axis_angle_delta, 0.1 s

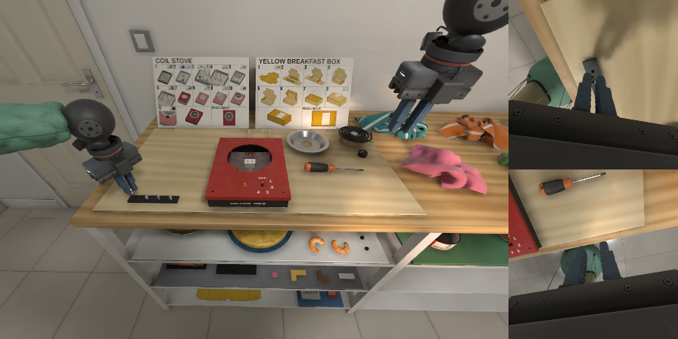R 528 -301 265, 14 0 -99, 0 -100 0, 21. L 531 357 61, 0 0 -100, 86 -50 0, 8. Base. Camera 143 2 474, 75 1 -66, 2 -100 0

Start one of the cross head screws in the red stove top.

right position: -0.1 0.0 0.0
left position: 0.4 -0.7 4.3; rotation: -0.08 0.07 0.99 0.5; gripper: 0.5
base: 0.0 0.0 0.0
